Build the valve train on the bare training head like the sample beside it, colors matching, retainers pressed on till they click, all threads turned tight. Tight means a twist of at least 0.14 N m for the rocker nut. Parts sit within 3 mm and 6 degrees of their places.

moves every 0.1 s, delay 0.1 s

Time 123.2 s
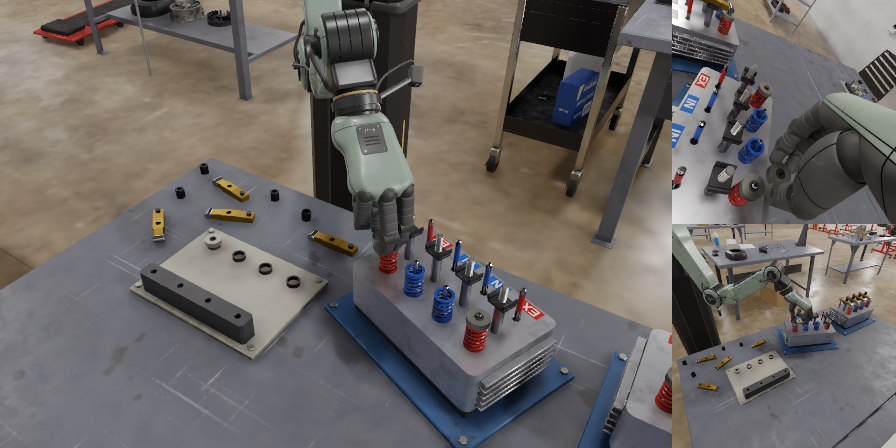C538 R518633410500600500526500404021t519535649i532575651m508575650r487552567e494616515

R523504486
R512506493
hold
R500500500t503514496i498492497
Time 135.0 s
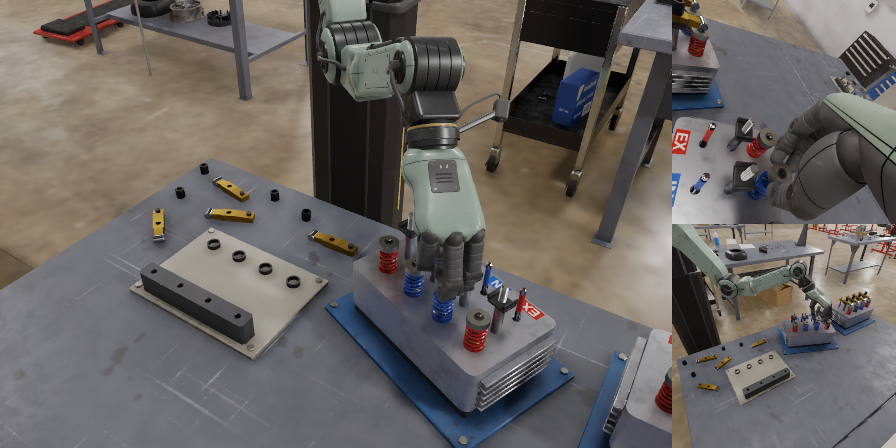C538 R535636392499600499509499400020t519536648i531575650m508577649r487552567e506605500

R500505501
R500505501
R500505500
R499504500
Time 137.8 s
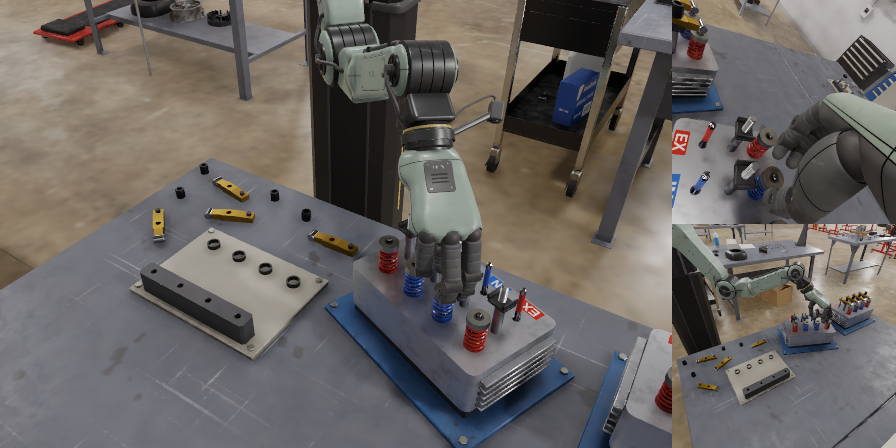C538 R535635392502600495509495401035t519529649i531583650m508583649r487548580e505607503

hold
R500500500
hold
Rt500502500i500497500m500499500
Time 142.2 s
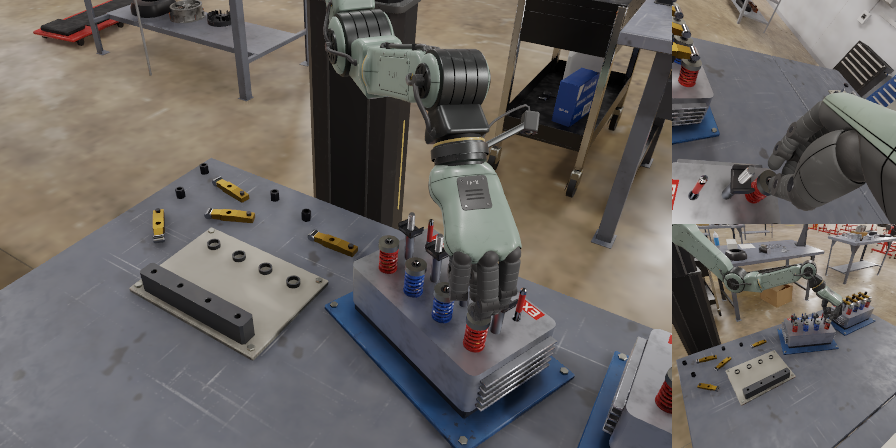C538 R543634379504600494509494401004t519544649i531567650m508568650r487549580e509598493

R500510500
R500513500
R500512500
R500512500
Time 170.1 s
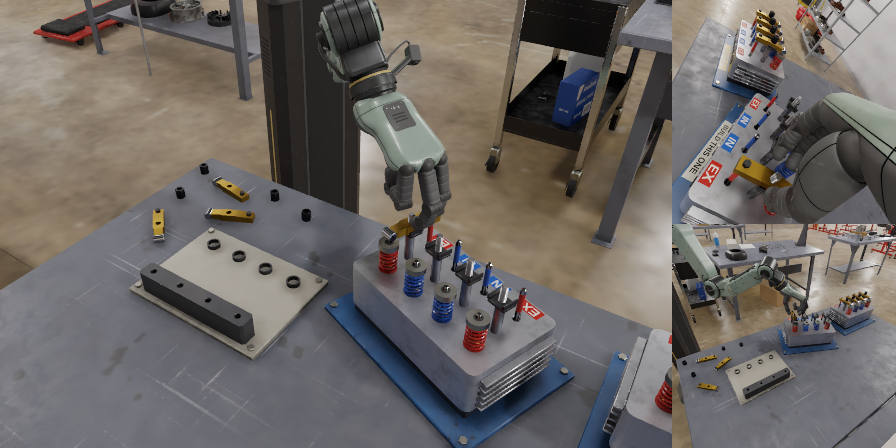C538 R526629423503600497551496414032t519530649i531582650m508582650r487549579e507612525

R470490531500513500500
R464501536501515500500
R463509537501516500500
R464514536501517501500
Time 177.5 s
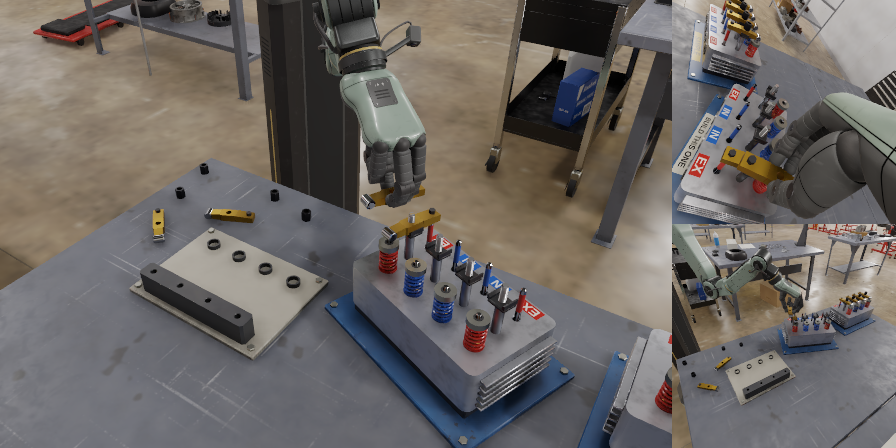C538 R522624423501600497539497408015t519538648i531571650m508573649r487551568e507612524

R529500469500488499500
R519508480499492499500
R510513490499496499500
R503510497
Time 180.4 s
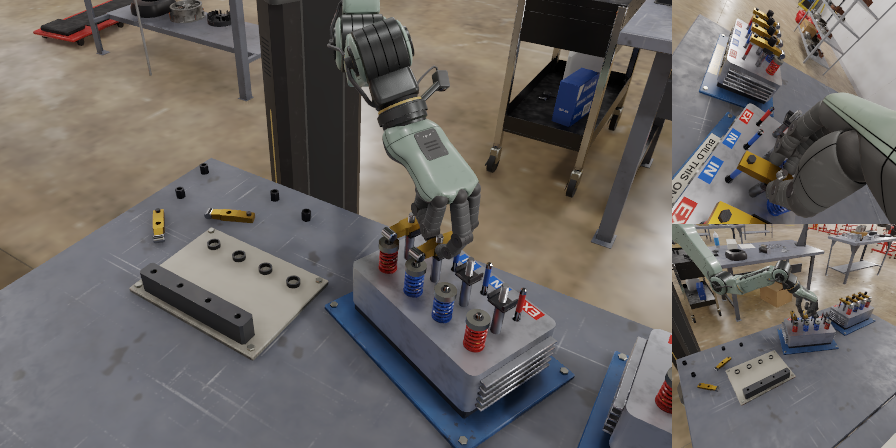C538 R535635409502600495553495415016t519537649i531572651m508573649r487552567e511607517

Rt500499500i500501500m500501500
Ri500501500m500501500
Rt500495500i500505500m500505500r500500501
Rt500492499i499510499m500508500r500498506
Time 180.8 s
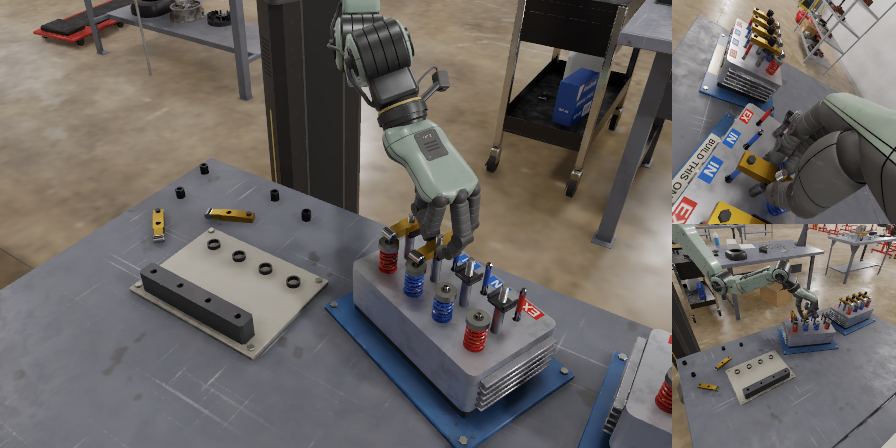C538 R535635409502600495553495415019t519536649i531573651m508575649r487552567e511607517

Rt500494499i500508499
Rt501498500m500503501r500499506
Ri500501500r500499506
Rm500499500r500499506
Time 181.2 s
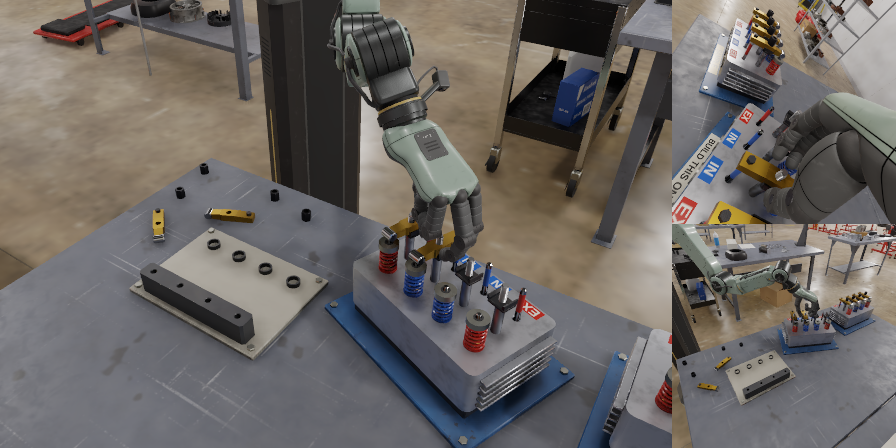C538 R535635409502600495553495415034t519529648i531582650m509582650r487550573e511607517

R499496501t500501500r500499505
R499488502
R494480505500501500500
R486476511500503500500
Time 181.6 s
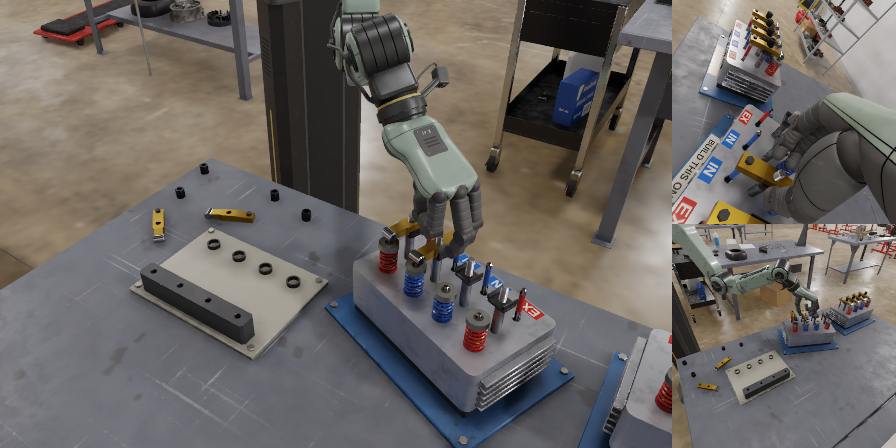C538 R535632410502600495553495415033t520530649i531582650m508581650r487549579e511607516

R477481519500505500500
R468490526501507500500
R462501531501508500500
R461509532501509500500
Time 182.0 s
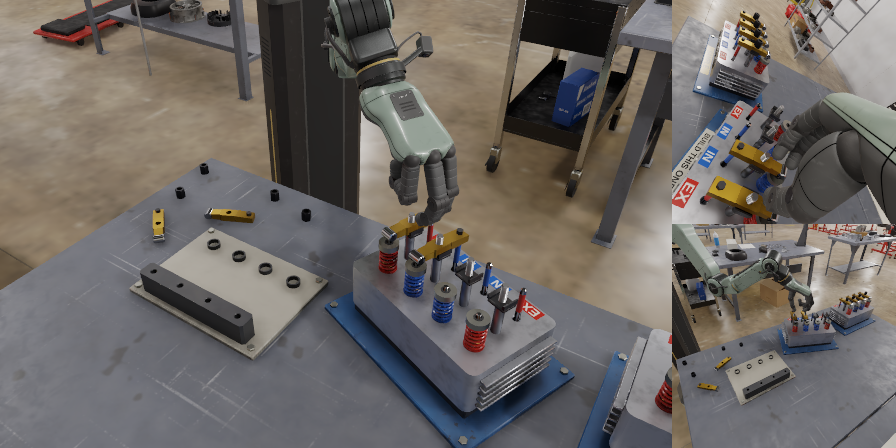C538 R525624417501600494546494411032t520530649i531582650m508581650r487549579e507610521

R461514532501509500500
R462517532501509500500
R462520531501509500500
R463521530501508500500
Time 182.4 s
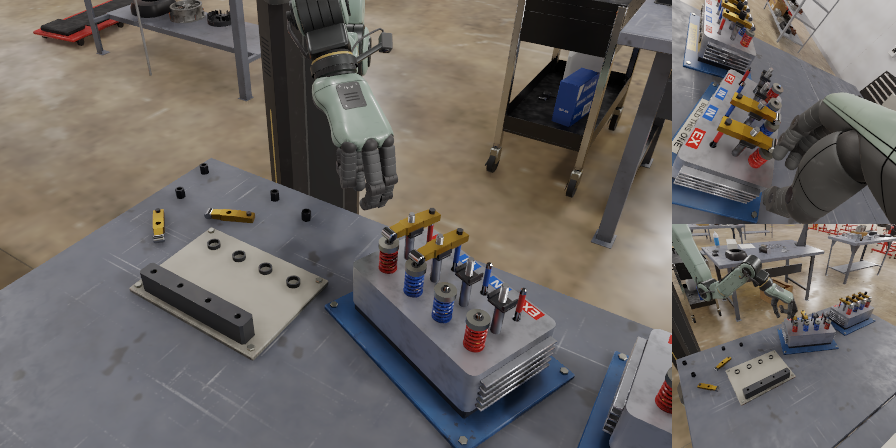C538 R508629432501600494533494406032t520530649i531582650m508581650r487549579e503618535

R463523530502508501500
R463523530501508501500
R464523530501508500500
R464524530501508500500
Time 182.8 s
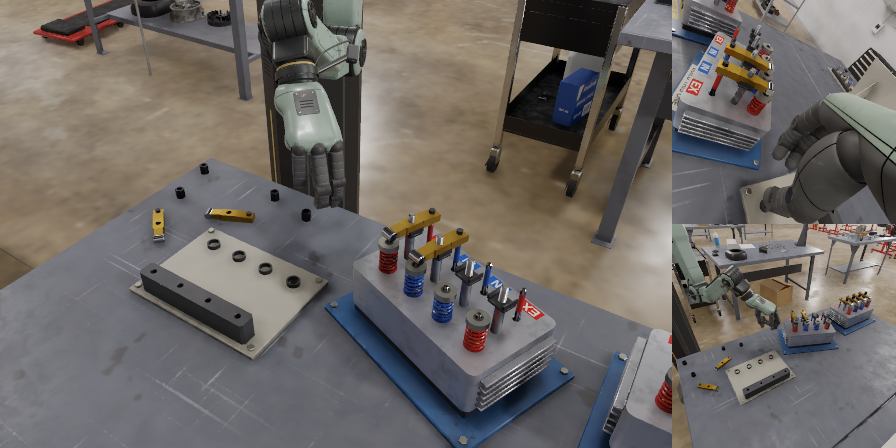C538 R492639445501600495521495402032t520530649i531582650m508581650r487549579e501623550

R464523529501509501500
R465524529501509501500
R465524529500508500500
R464524529500508500500
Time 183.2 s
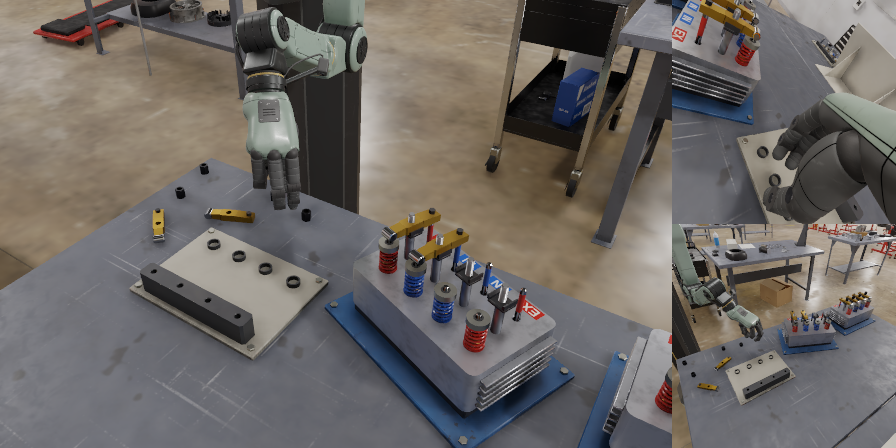C538 R476649459500600496508496400032t520530649i531582650m508581650r487549579e502626563

R464524529501508501500
R465524528501508501500
R466524528501508501500
R467523526501508501500
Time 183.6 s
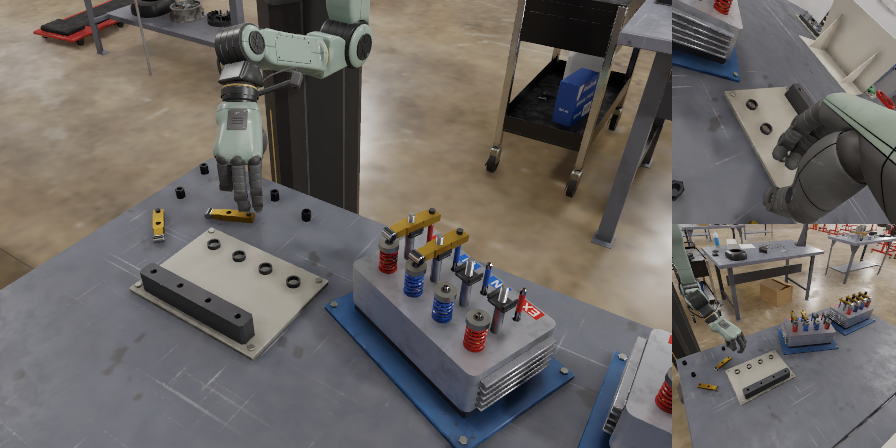C538 R460660472500600496496496400032t520530649i531582650m508581650r487549579e504627572

R473520522501506500500
R481515515500504501500
R489510509500503501500
hold
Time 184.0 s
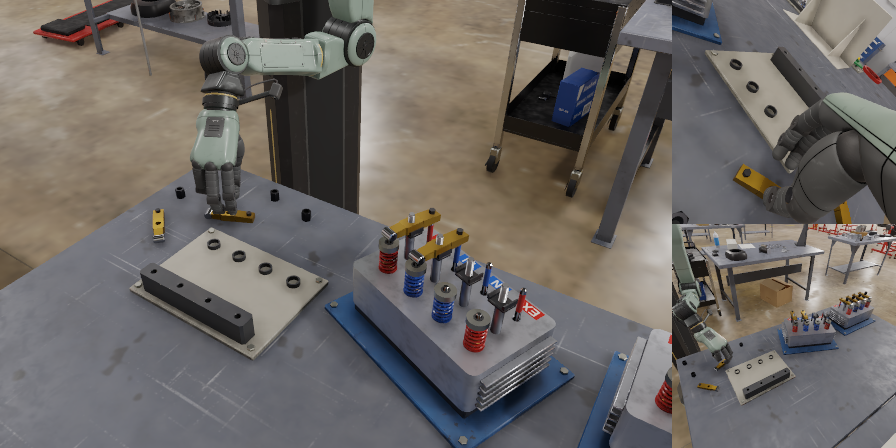C538 R448669481500600496487496401032t520530649i531582650m508581650r487549579e506627575

hold
hold
R500506500
R499513500501499501500
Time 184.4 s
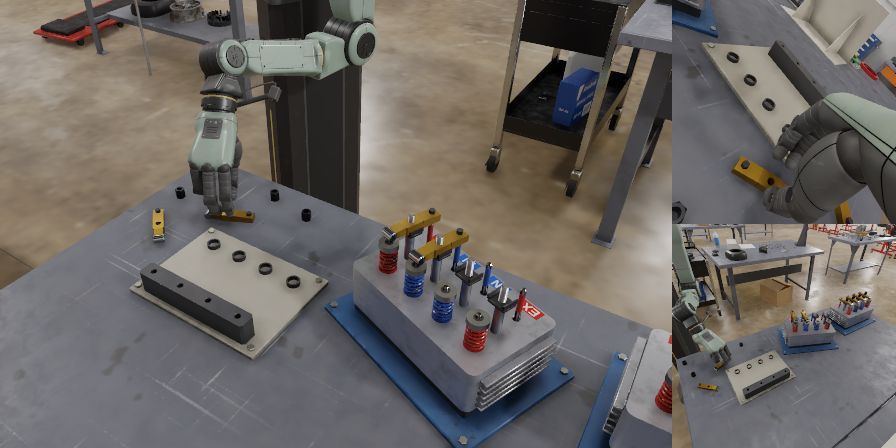C538 R447670482500600496486496401032t520530649i531582650m508581650r487549579e506627575

R499514500
R500511499
R501506500
hold
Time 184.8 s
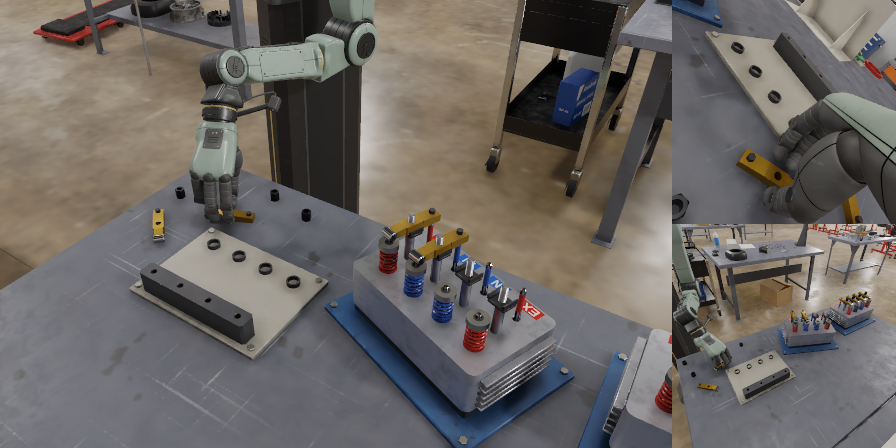C538 R447675482499600497486497401032t520530649i531582650m508581650r487549579e507627576

R500500500
hold
Rt500502500i500499500m500498500
Rt500505500i500495500m500495500
Rt500505500
Rt500505500i500495500m500495500
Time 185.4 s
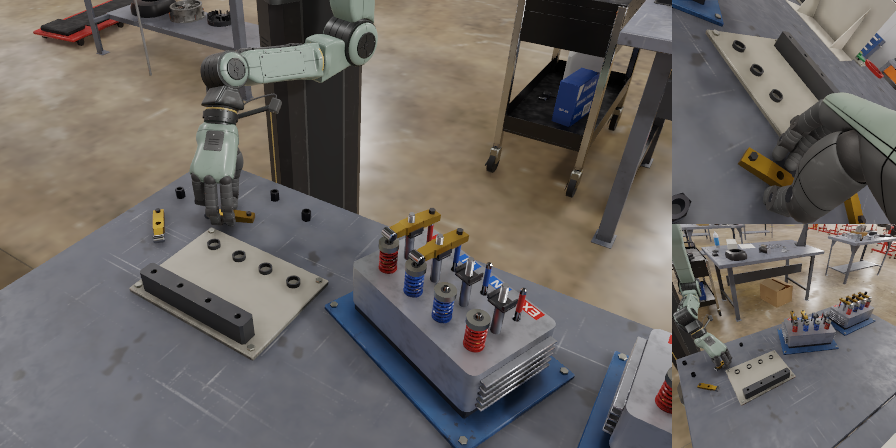C538 R447676482499600497486497401029t520532649i531581650m508579650r487549579e507627576

Rt500505500i500495500m500495500
Rt500505500i500495500m500495500
Rt500505500i500495500m500495500
Rt500501500i500499500m500499500
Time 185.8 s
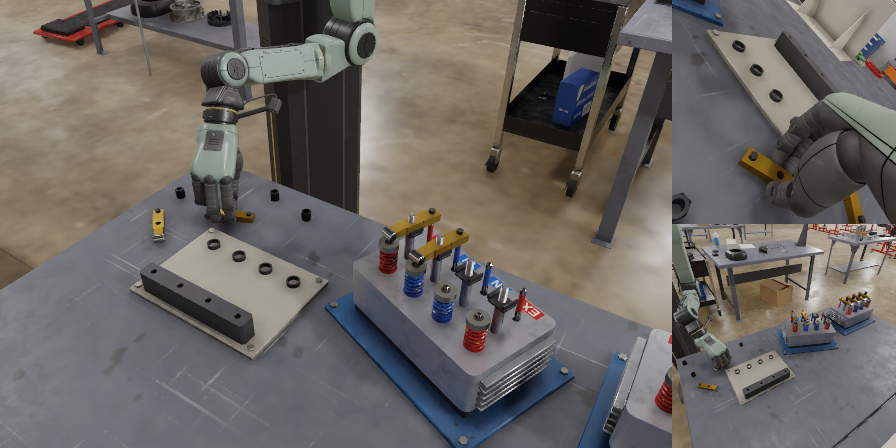C538 R447676482499600497486497401018t520537649i531574650m509574650r487549579e507627576

Rt500507498i499498499m499497499r500500499
Rt501513496i499495498m499495497r500500496
R500499500t501517494i499493497m499493496
R500492500r500500496
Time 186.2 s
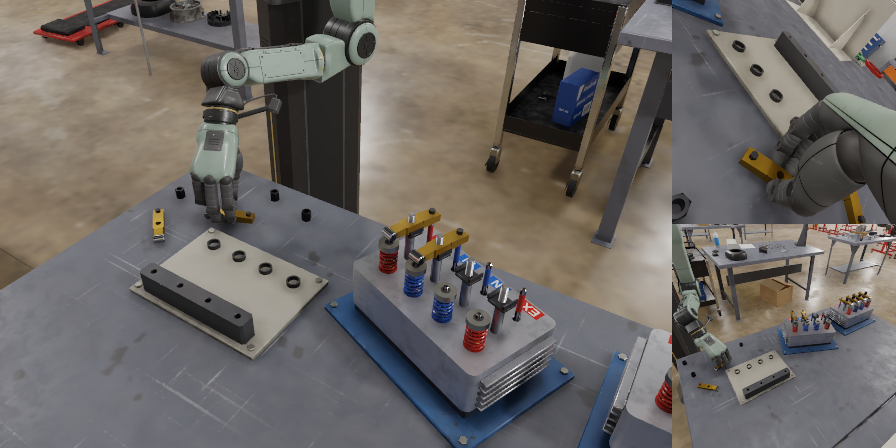C538 R447676482499600497486497401016t520539649i530573650m508573650r487549577e507627576

R502482499t501516495i499492498m500492497r500500497
R506471494500499500500t501515496r500500497
R512464489500497500500r500500497
R519462483500496500500r500501497
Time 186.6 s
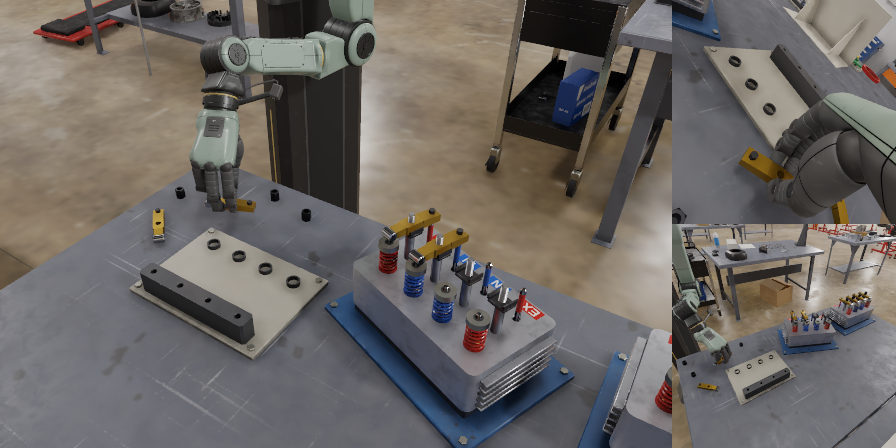C538 R449666480499600497488497401015t520539648i531573650m508573650r487549573e506627575

R525463478500494499500
R529468475501493499500r500501497
R531471473500493500500
R533474471500493499500
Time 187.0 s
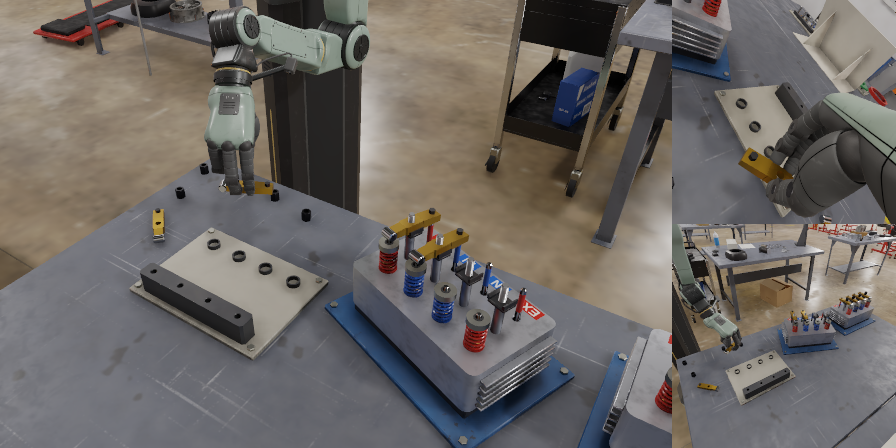C538 R460651471499600497497497400015t520539649i531573650m508573650r487550570e502627569

R534476470500493499500r500501498
R534479470500492499500
R535480470499492499500
R535481469499492499500
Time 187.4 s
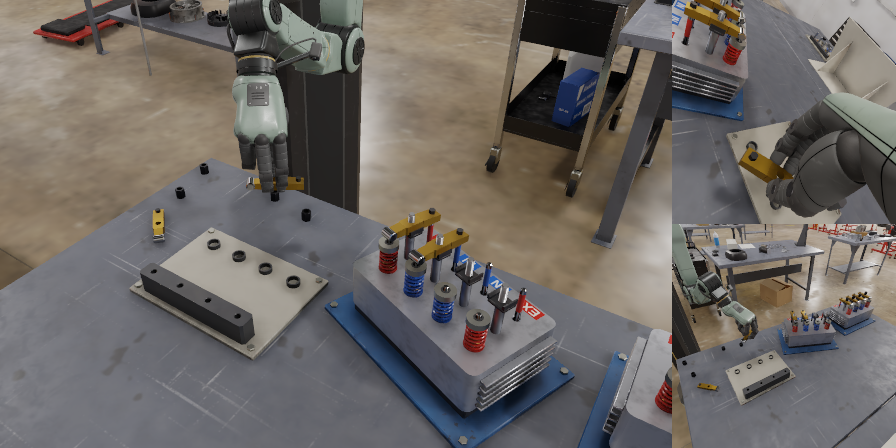C538 R475641457499600497508497400015t520539649i531573650m508573650r487551567e500625559

R535482469500492500500
R536483469500492500500
R537484469499492499500
R536485468499492499500
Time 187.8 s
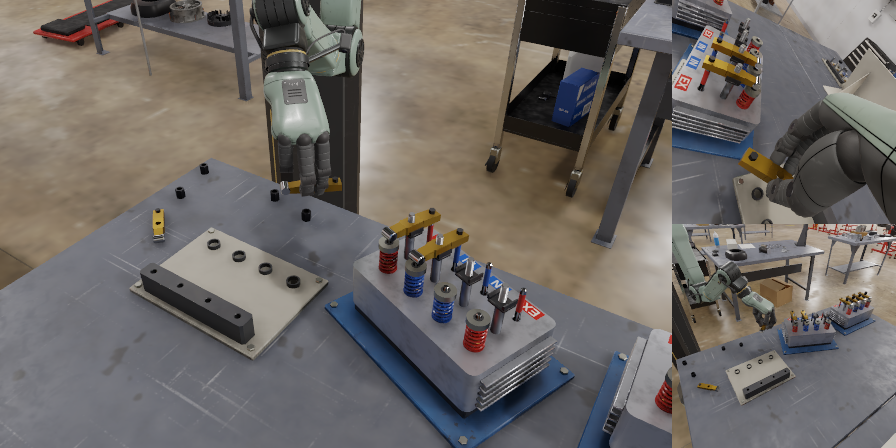C538 R491633443500600498520498402015t520539649i531573650m508573650r487551567e499622546

R536486468499492499500
R536486469499492499500
R536486469500492499500
R537487468500492500500
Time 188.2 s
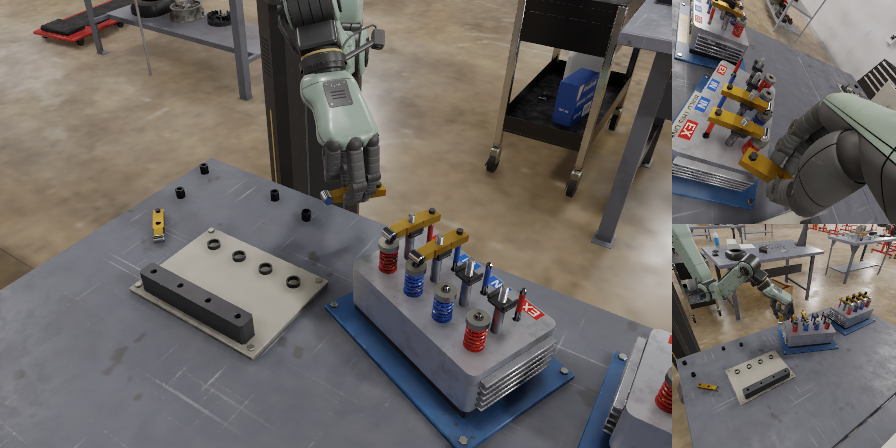C538 R507627429501600497532497405015t520539649i531573650m508573650r487551567e502616532

R537488468499492500500
R537490468499492499500
R537491467499492499500
R537493467499492499500
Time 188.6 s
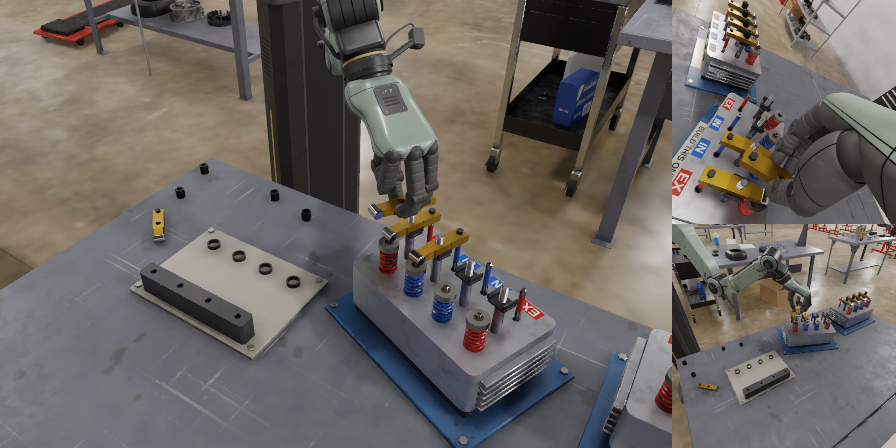C538 R524622414501600498544498410015t520539649i531573650m508573650r487551567e507608518

R537496468499492500500
R534502470499493500500
R529508474499494499500
R518513483498496499500
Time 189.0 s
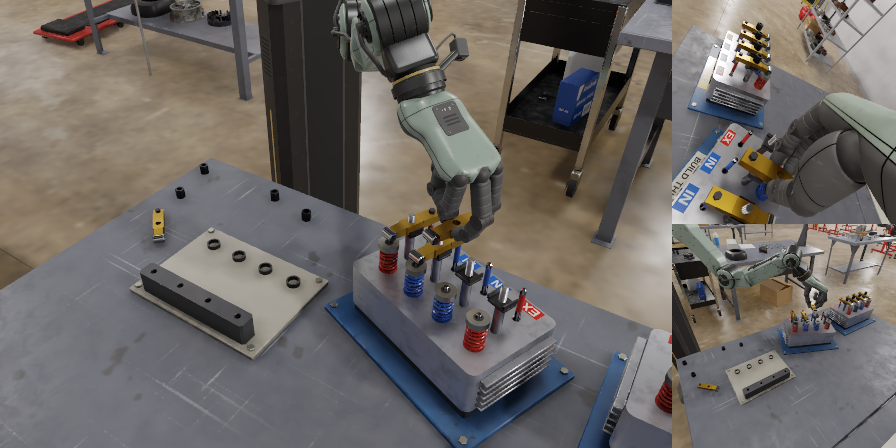C538 R540622400501600499554498416015t520539649i531573650m508573650r487551567e513597505

R507515492
R502510498
R500503500499500500500
hold
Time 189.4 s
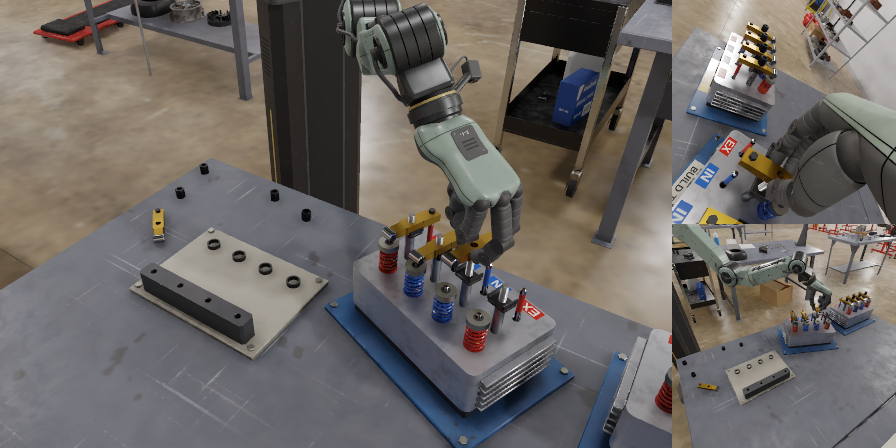C538 R544626397502600497556497417015t520539649i531573650m508573650r487551567e515594503

hold
hold
R499502500500499499500
R499504500
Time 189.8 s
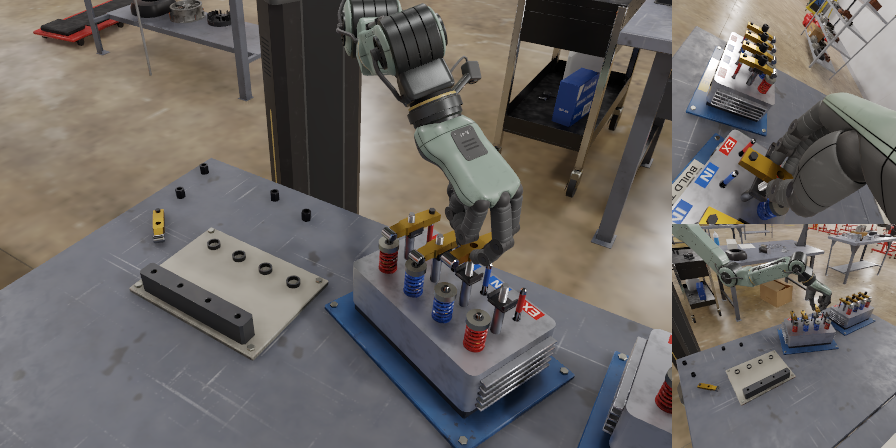C538 R544627397502600497556496417015t520539649i531573650m508573650r487551567e515595503

R499505500500500499500
R500505500
R500505500
R500505500
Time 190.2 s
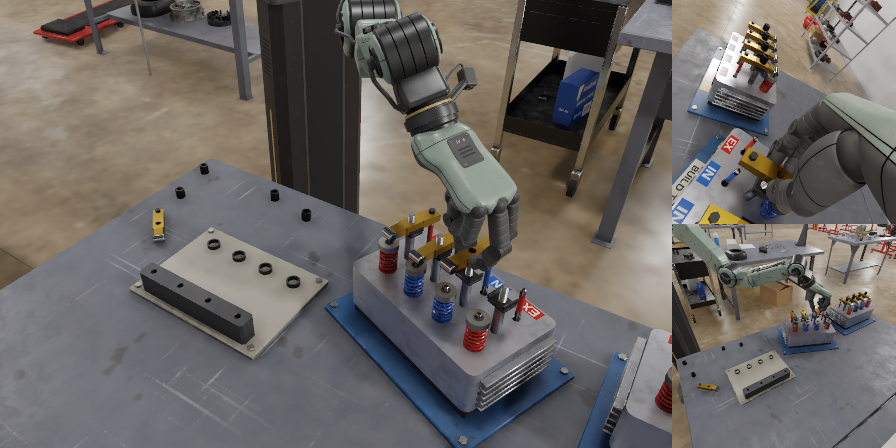C538 R543629397503600497557496418015t520539649i531573650m508573650r487551567e514595504

R500505500
R500505500
R500505500
R500505500
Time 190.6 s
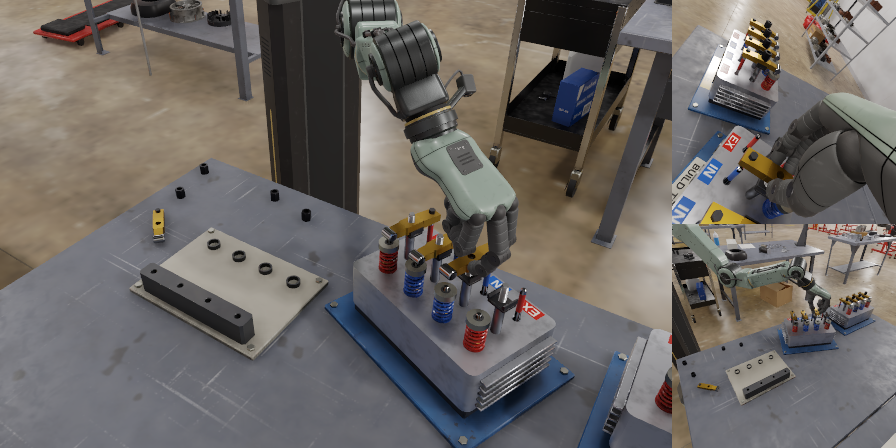C538 R543631397503600497557496418015t520539649i531573650m508573650r487551567e514595504

R500505500
R500505501
R500504501
R500504500
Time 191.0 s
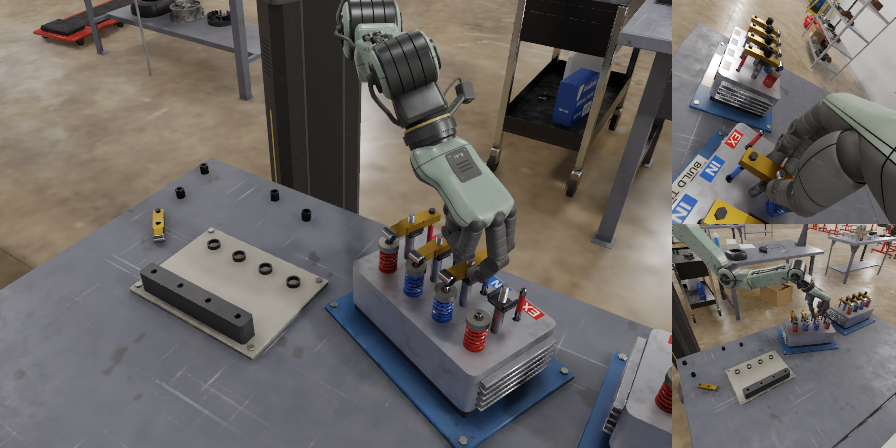C538 R543634397503600497557496418015t520539649i531573650m508573650r487551567e514596505

hold
hold
Rt501512497i499494498m499494498r500501500
Rt500504499i500498499m500498499r500501500
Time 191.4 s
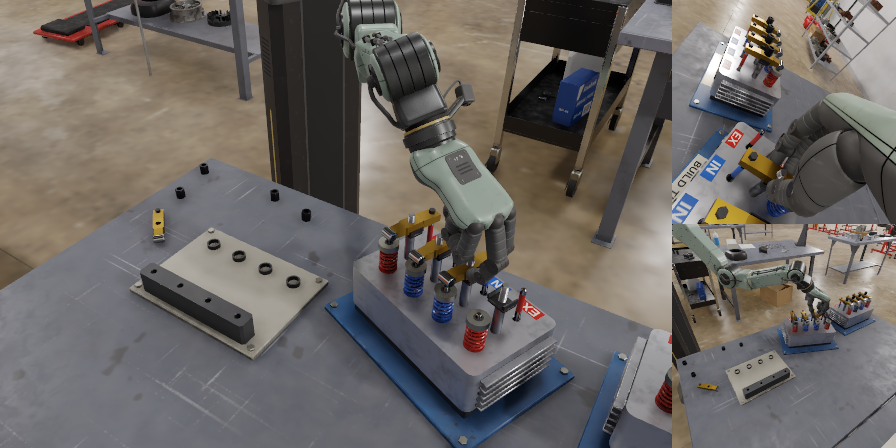C538 R543634397503600497557496418015t520539649i531573650m508572650r487551567e514596505

Rt500499500i500501500m500501500r500499500
Rr500499500
R500501500i500501500m500501500
Rt500499500i500501500m500502500
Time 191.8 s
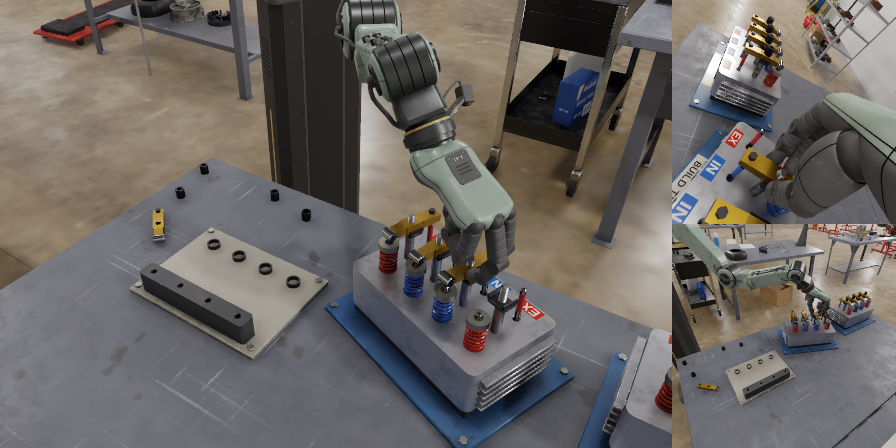C538 R543634397503600497557496418018t520537649i531574650m508573649r487551567e514596505

Rt500497500i500503500m500504501
Rt500493500i500507500m500509501r500499504
Rm500510501r500499506
Rt500497500m500505500r500497508
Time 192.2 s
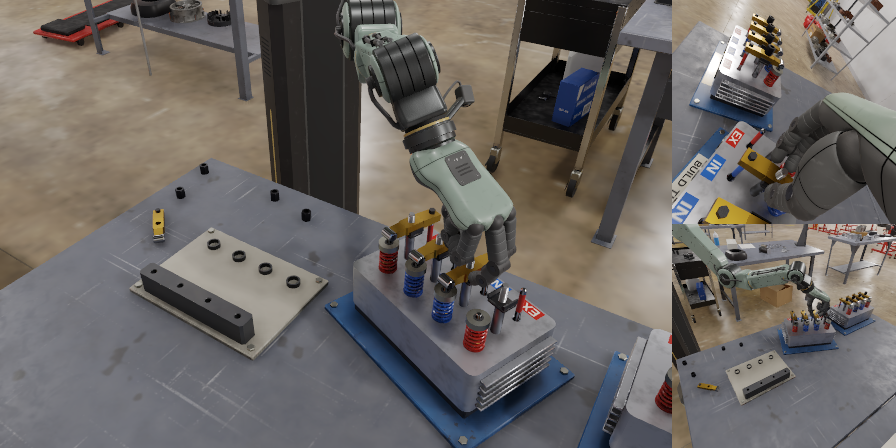C538 R543635397503600497557496418028t520532649i531579650m508579650r487550569e514596505

Rr500499507
Rm500499500r500499506
R500498500
R499492501r500500502
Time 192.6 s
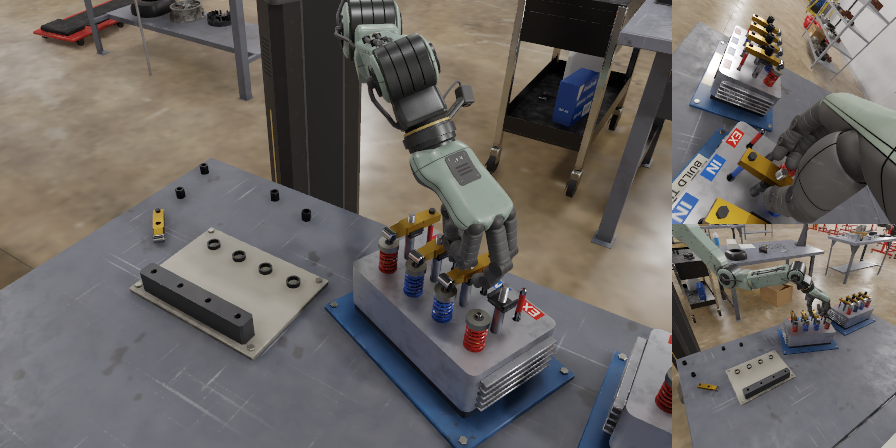C538 R543635397503600497557496418032t520531649i531582650m508582650r487548578e514596505

R496484502500501500500r500500501
R487478508500505500500
R477477514500510500500
R467485519501514500500
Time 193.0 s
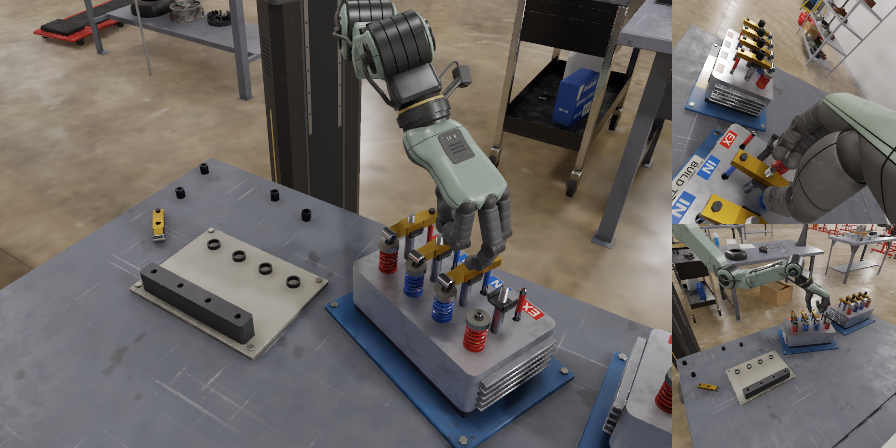C538 R539627399503600496552495415032t520531649i531582650m508582650r487548579e513597506

R461493523501517500500
R458501525501518500500
R458505525501518501500
R458509525501518501500
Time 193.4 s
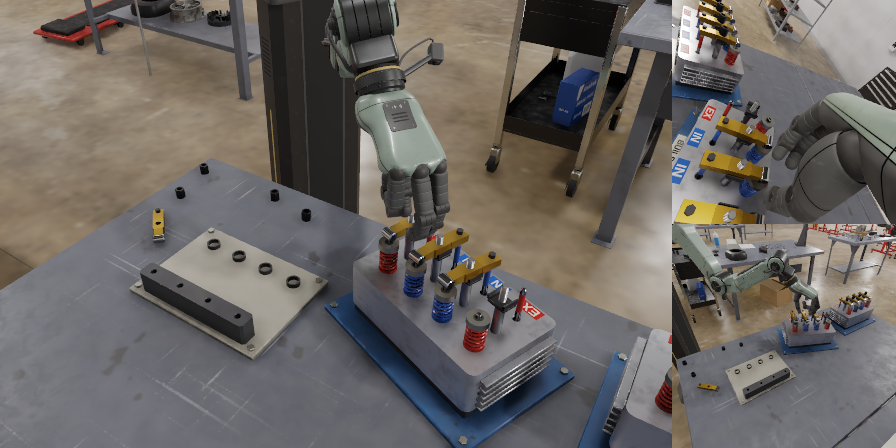C538 R522625409503600496529495404032t520531649i531582650m508582650r487548579e509606515

R458512525500518501500
R457514525501518501500
R458514525501518500500
R458516525501518500500
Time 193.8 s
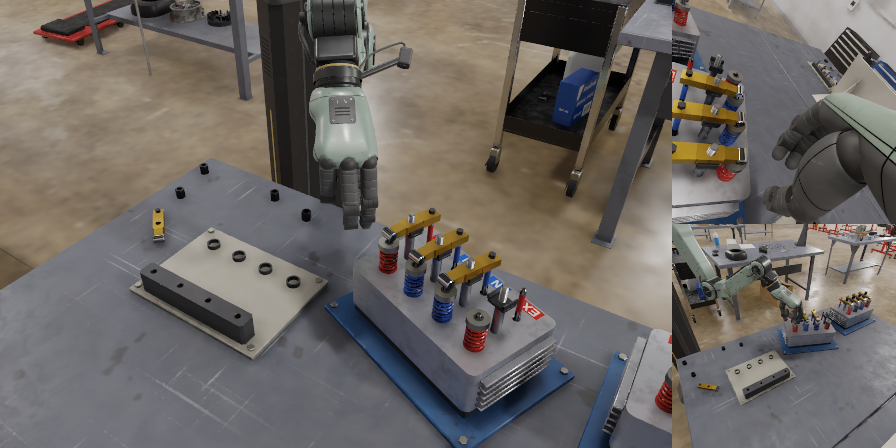C538 R504629420501600496501496400032t520531649i531582650m508582650r487548579e505614527

R458517525501518501500
R458518525501519501500
R458518525501519501500
R457519525501518501500
